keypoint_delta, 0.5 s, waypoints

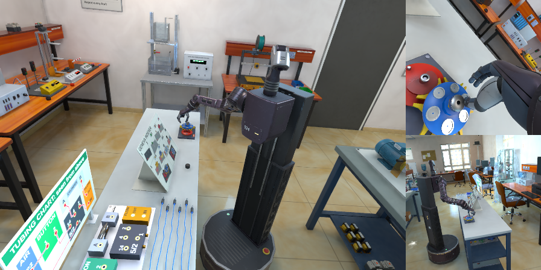R -76 795 1530, 0 100 1, -99 0 -15, 29, tips 11 21 103, 20 63 105, 5 63 105, -8 34 56, -18 33 50. Base. Camera 868, 4 51 86, 100 -9 0

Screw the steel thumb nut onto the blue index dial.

R533501493509499505493500493t502492501i500499500r500500500l500500500 B500500500
